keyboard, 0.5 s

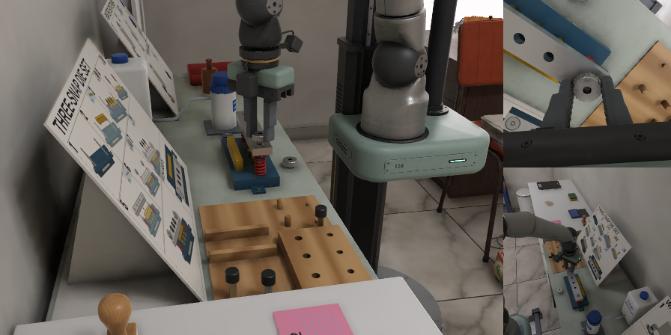R 11 347 865, 0 100 -1, 77 -1 -63, 28. Camera 421, -1 43 90, 100 1 0

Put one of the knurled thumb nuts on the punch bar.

> r2 s1 q41 j1 z15
